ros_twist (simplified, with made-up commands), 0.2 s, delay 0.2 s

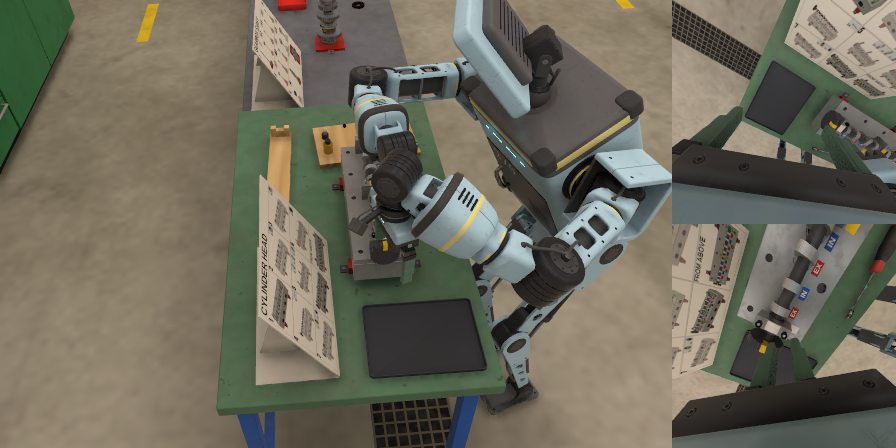R 455 15 217, 1 0 -100, -92 -39 0, 20. L 550 212 338, 0 0 -100, 0 -100 0, 110. Base. Camera 895 898 1229, -22 -66 -72, -93 36 -4

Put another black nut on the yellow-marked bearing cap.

right_twist: {linear: {x: 0.000, y: 0.000, z: 0.000}, angular: {x: 0.00, y: 0.00, z: 0.00}}
right_gripper: {position: 0.020}
left_twist: {linear: {x: 0.000, y: 0.000, z: 0.000}, angular: {x: 0.00, y: 0.00, z: 0.00}}
left_gripper: {position: 0.110}
cmd_vel: {linear: {x: -0.024, y: 0.034}, angular: {z: -0.37}}
